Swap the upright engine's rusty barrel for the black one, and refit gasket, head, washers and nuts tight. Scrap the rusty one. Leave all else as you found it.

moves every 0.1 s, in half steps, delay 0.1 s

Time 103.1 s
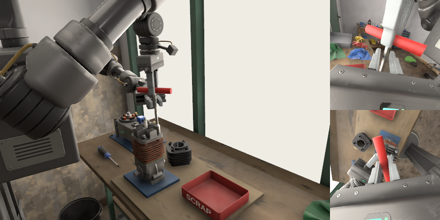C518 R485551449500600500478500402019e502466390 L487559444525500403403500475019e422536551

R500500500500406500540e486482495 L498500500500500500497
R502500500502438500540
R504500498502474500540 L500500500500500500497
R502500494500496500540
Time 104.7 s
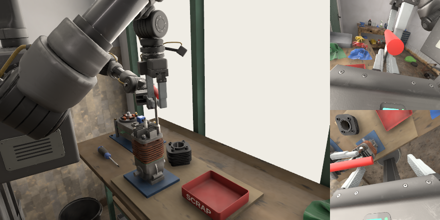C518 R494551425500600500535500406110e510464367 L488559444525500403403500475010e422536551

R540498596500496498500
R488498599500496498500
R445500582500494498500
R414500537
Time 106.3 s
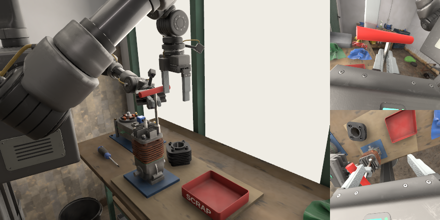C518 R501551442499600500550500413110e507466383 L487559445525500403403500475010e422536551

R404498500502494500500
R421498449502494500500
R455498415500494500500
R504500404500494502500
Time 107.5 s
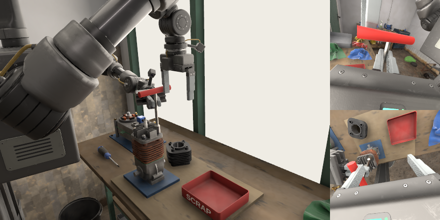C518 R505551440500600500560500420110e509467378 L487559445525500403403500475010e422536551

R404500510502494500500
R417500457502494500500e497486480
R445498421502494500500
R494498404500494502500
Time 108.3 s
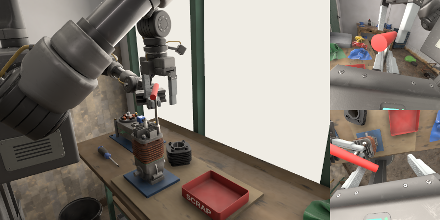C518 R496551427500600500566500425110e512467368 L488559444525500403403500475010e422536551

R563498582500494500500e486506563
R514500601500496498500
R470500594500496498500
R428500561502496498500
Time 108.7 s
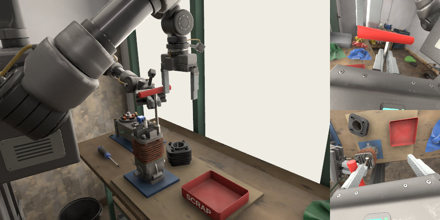C518 R505551443500600499570500429110e508468383 L487559445525500403403500475010e422536551

R407500520502494500500
R412498465502494500500
R434498430500494500500
R471498422500496500500
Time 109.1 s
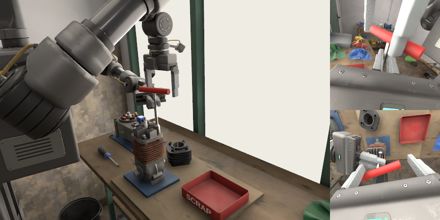C518 R489551444501600500572500431110e506466383 L487559445525500403403501475010e422536551

R496500438500496502500e517492447
hold
R502502502
R498500530
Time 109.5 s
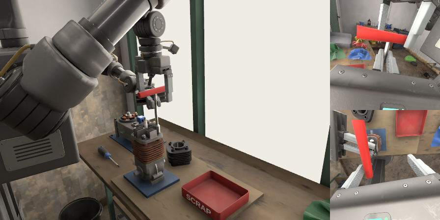C518 R487551434500600501574500432110e508465377 L487559444525500403403500475010e422536551

R497500546498500500460
R496500556500500500460
R496500556500500500460
R497500544500500500460
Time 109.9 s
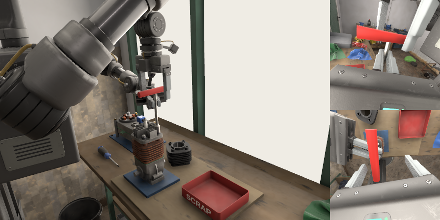C518 R487551442500600500574500433090e506466384 L487559444525500403403500475009e422536551

R498500528500500500460
R499500514502500500460
R500498504502500500460
R498500500500500500467
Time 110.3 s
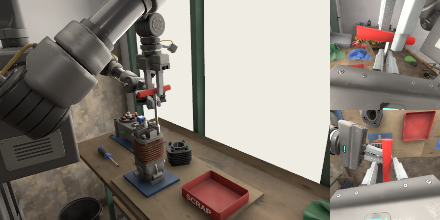C518 R486551449500600500574500432033e503467390 L487559444525500403403500475009e422536551

R496500500
hold
L502500498500500500513
hold
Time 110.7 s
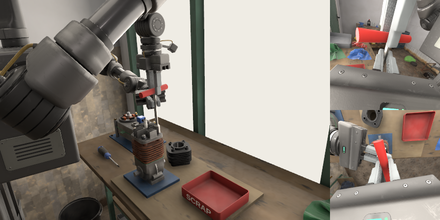C518 R487551449500600500574500432019e503467390 L487559445525500403403500475009e422536551

hold
hold
hold
hold
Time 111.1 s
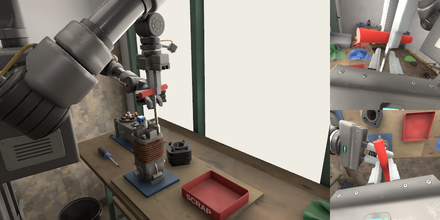C518 R486551449500600500574500432019e503467390 L487559444525500403403500475022e422536551

R500492500
R500480500
R500464498
R498450498
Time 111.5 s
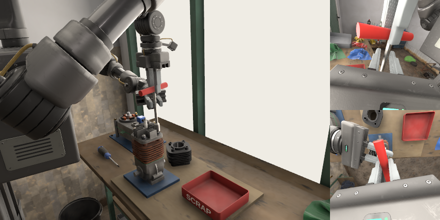C518 R486548449500600500574500432019e502465389 L487559444525500403403500475022e422536551

R492450493500516498500 L492498493
R479468483500546498500e481470481 L479498483
R466484476500576500500e489478479 L468500476
R460494468500592500500e503492480 L462500470
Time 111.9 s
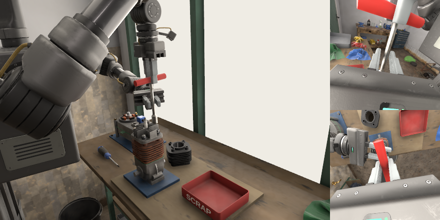C518 R483541446500600500551500414019e499459385 L484559442525500403403500475022e422536551

R458498467500596500500e511504485 L460500468
R460502468500598500500e513508489 L462500468
R468512476500586502500e514512497 L470500476
R483526487500566502500 L483500487
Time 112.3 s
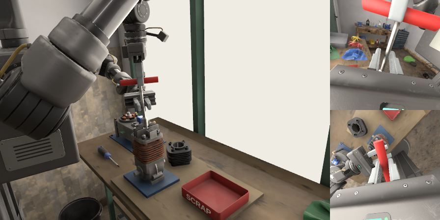C518 R475541440500600500489500401019e501461383 L477559436525500403403500475022e422538551

R494534496500546500500
R500534500500534500500
R500524500500522500500
R500512500
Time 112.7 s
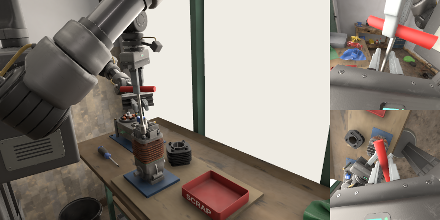C518 R474548440500600500463500407019e504465386 L476559435525500403403500475022e422538551

R498502500500504500500
hold
hold
R502500500
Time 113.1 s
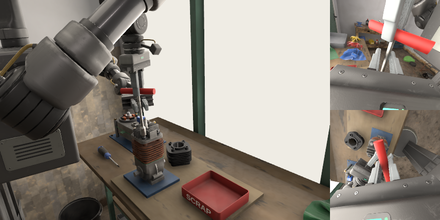C518 R474548440500600500461500408019e504466386 L476559435525500403403500475022e422538551

R502504500
R502508500
R500508500
hold
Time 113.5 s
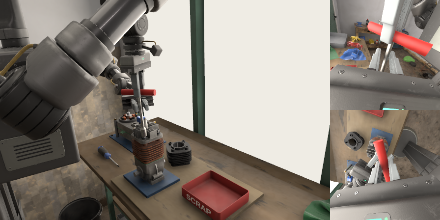C518 R474550440500600500461500408019e505467386 L476559435525500403403500475022e422538551

hold
hold
R500502498
R500504498500494500500 L498500500500500500497
R500504498500460500500
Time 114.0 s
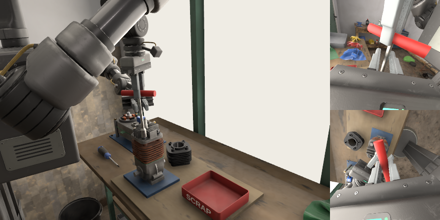C518 R474551440500600500463500407019e505467387 L476559435525500403403500475022e422538551

R500500500500424500500
R498500500500406500500e492488499
R498500500500408500540
R500500500500438500540
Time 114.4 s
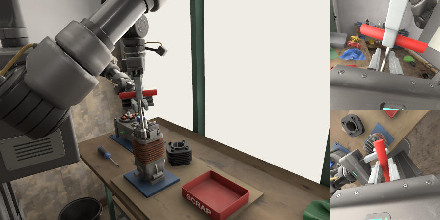C518 R475551440500600500520500402019e504465386 L476559435525500403403500475019e421538551

R502500500500476500540 L500500500500500500497
R500500496500496500540
R495500488500500500540 L502500500500500500497
R486500473500500500540 L500498498
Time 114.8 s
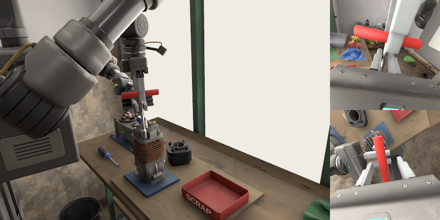C518 R474551439500600500530500405075e504465386 L476559436525500403403500475013e421538551

R479500459500502500536 L498498498500500500497
R473500450
R473500446 L500500498500500500497
R482500443500498502500
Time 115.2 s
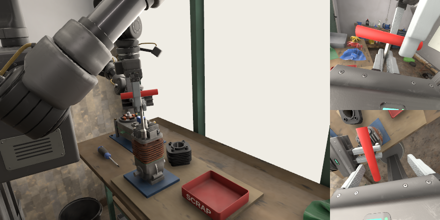C518 R470551431501600500530500405110e505464382 L476559435525500403403500475010e421538551

R500500440
R536500434498496500500e523500426
R568500436498494500500
R594500468500494500500
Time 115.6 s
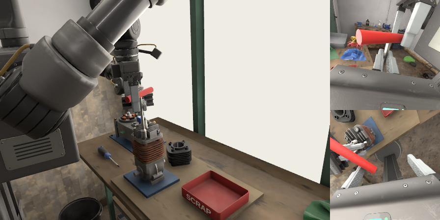C518 R475551417500600500533500406110e511465367 L476559435525499403403500475010e422538551

R599500512500494500500
R576500561e498502524
R542498594498496498500e474484564 L496500504500500500500
R488498601500496498500e461482587
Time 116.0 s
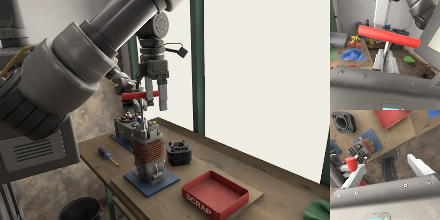C518 R490551425499600500537500407110e512466369 L476559435525499403403499475010e421538551

R445498584502494498500 L496500502
R414498537502494498500
R407498490502494500500
R426500440502494500500
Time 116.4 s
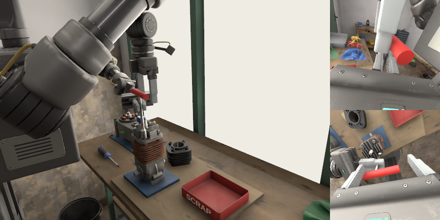C518 R479551436500600500540499408110e506465381 L476559436525499403403500475010e421538551

R460500410500494500500
R512500405500494502500e527496416
R555500420500494502500
R590500460498494502500
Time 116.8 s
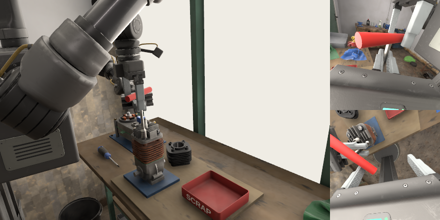C518 R476551418500600501544501410110e509463367 L476559435525500403403500475010e422538551

R600500504498494500500
R582500555498494500500
R550500589500496498500
R496500598500496498500e475498588
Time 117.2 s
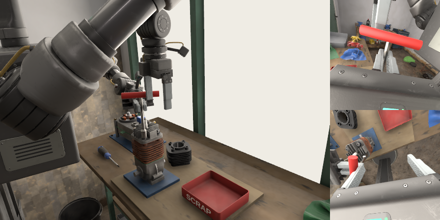C518 R492551426499600500548500412110e513468368 L476559435525500403403500475010e421538551

R451500587500496498500e463490588
R417498547502494498500
R404498500502494498500
R419498449502494500500
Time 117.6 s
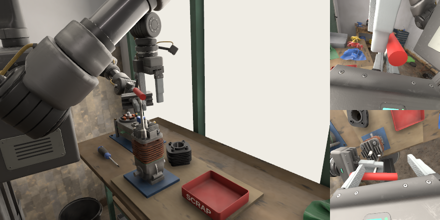C518 R479551437501600500551499414110e506465382 L476559436525499403403501475010e421538551

R451500415500494502500
R504500404500492502500
R549500415500492502500
R583500453500494502500e531514418
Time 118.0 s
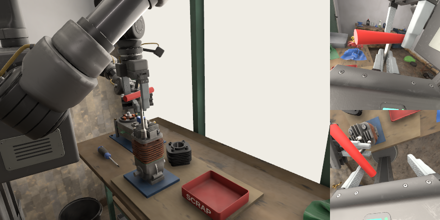C518 R477551420500600501555500417110e511465369 L476559435525500403403500475010e422538551

R598500496498494500500
R587500549e501502508
R555500585500496498500e481490553
R508498600500496498500e469486582
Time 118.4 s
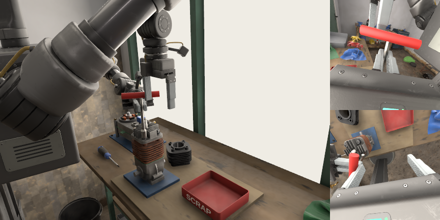C518 R493551426499600500559500419110e512466368 L476559435525499403403500475010e421538551

R462498591500494498500e465492588
R421500555502494500500e466492568
R404500510502494500500
R417498457502494500500
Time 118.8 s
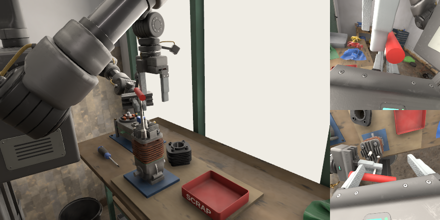C518 R481551438500600500562500421110e505464382 L476559436525499403403500475010e421538551

R445498419500494500500
R494498404500494502500
R541500411500494502500
R579500445500494502500
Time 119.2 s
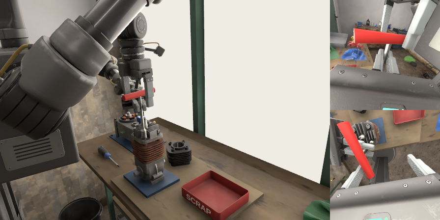C518 R478551422500600501565500424110e509464369 L476559435525500403403500475010e422538551

R599502486498494500500
R589500541498494500500e510512507
R563500580500494498500
R514500601500496498500
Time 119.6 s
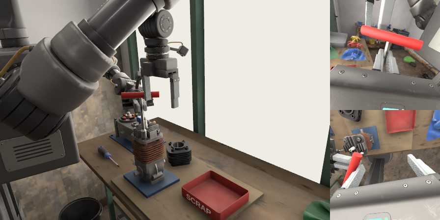C518 R493551423499600500568501427110e513467364 L476559435526500403403500474010e421538551

R470500596500496498500
R428498563500494498500
R405498518502494498500
R412498463502494500500
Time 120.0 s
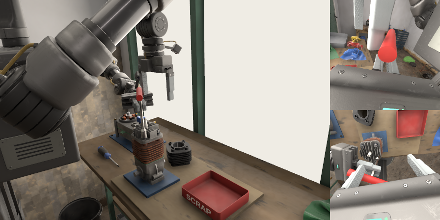C518 R486551440500600499571499430110e508467381 L476559436525499403403500475010e421538551

R433498428502494502500e502486464
R469500422
R496500438500496502500
R506500472
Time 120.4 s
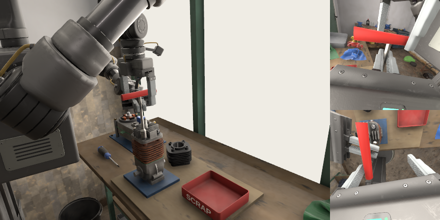C518 R475551427500600501573500431110e507464377 L476559435525500403403500475010e421538551

R504500502498498500500
R498500530
R495500546498500500460
R494500557500500500460
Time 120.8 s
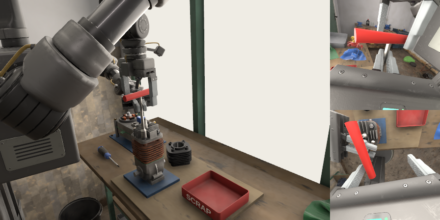C518 R476551430500600500574500432105e507465378 L476559435525499403403500475009e421538551

R496500556500500500460
R497500544500500500460
R498500530500500500460
R499500514502500500460
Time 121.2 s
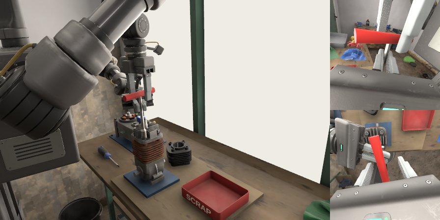C518 R475551439500600499574500432050e504465386 L476559435525499403403500475009e421538551

R500500504502500500460
R500500498500500500464
hold
hold
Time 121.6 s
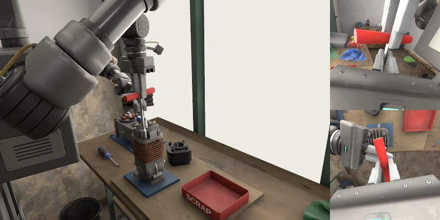C518 R475551440499600500574500432019e504466386 L476559435525499403403500475009e422538551

hold
hold
hold
L498500500502500500513
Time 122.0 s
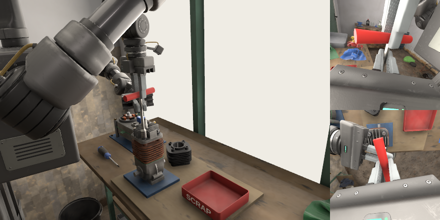C518 R475551440499600500574500432019e504466386 L476559435525500403403500475009e422538551

hold
hold
hold
hold
hold
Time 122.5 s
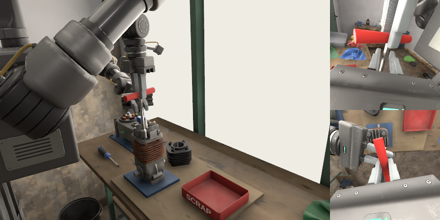C518 R475551440500600500574500432019e504466386 L476559435525500403403500475022e421537551

R500492500
R500480500
R500464500
R498450498
R492452506500518500500 L494498506
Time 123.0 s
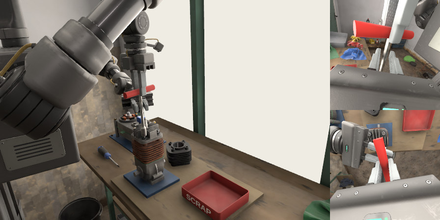C518 R475546440500600500574500432019e502462384 L476559435525500403403500475022e421537551

R483468519502548500500e477482509 L483498519
R474484532500574500500 L474500532
R467494542500590500500e466492536 L468500540e455488521
R465500544500596500500e464494540 L469500542e453488521
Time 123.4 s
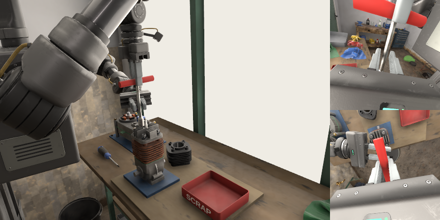C518 R472541443500600500551500414019e499460386 L473559439525501403403500475022e417537553

R468502540500598498500e471500542 L470500538e451490519
R476510528500584500500e488514539 L476500526e463494512
R487526513500562500500e506524528 L489500513
R498536502500546500500e515526519
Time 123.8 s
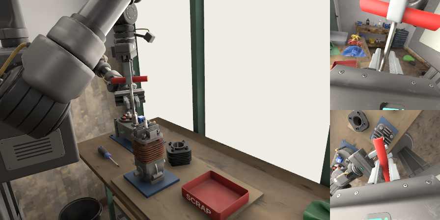C518 R465542452500600500483500401019e494462396 L467559447525500403403500475022e407534557

R502534498500534500500
R502524498500522500500
R498510500502510500500
hold
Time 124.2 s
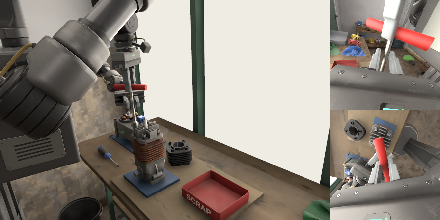C518 R466549452500600500462500407019e496466398 L467559447525500403403500475022e407534557

R498498500500500500500
hold
L500500500
hold
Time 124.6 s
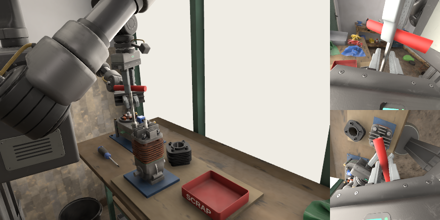C518 R465549452500600500462500407019e496466398 L467559447525500403403500475022e407534557

hold
R498500498
R500504498
R500508498
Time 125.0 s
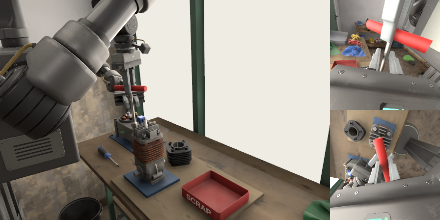C518 R465549452500600500462500407019e496466399 L467559447525500403403500475022e407534557

R500508498
hold
R500500500
hold
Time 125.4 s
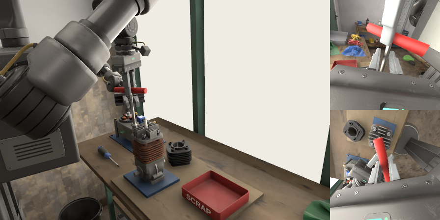C518 R465550452500600500462500407019e497467399 L467559447525500403403500475022e407534557

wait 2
R500502498
R500504498500494500500 L500500498500500500497
R500502500500462500500
R500500500500426500500
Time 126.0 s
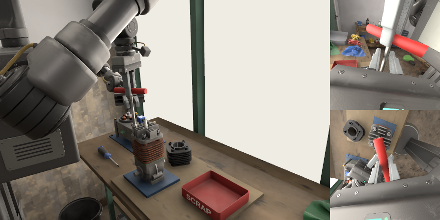C518 R465551452500600500464500407019e497467399 L467559447525500403403500475022e407534557

R500498500500406500500 L500498500500500500497
R500500500500408500540e488484493
R502500498500440500540 L500500500500500500497
R502500498500474500540
